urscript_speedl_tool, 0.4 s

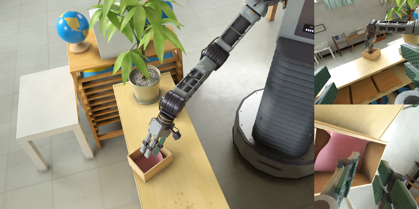R -104 1023 652, -45 82 -36, -63 -58 -52, 35. L 537 829 680, -99 12 -2, -2 0 100, 112. Camera 1136, -5 75 66, 100 7 0

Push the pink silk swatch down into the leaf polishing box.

speedl(in_tool([0.000, -0.084, -0.143, -0.31, 0.01, 0.00]), a=5) # right
rq_move(96) # right
speedl(in_tool([0.000, 0.000, 0.000, 0.00, 0.00, 0.00]), a=5) # left
rq_move(0) # left
